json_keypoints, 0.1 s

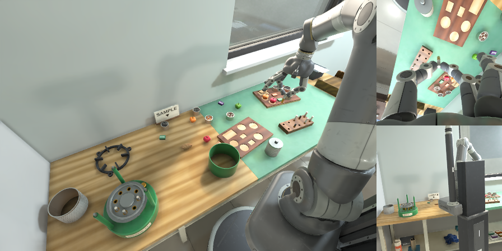R 305 -472 265, 2 0 -100, 100 8 2, 4, tips 0 -16 176, 30 96 175, 0 12 178, -30 108 170. Camera 184 353 767, 48 -50 -72, -74 -67 -4
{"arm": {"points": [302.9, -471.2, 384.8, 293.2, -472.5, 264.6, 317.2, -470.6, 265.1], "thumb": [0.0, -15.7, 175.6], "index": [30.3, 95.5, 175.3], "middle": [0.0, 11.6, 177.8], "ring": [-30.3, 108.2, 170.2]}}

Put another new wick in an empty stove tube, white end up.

{"arm": {"points": [339.2, -431.2, 388.7, 332.0, -431.5, 268.5, 351.9, -429.5, 269.0], "thumb": [0.0, -4.8, 171.3], "index": [30.3, 95.3, 175.3], "middle": [0.0, -5.0, 169.9], "ring": [-30.3, 108.5, 170.3]}}
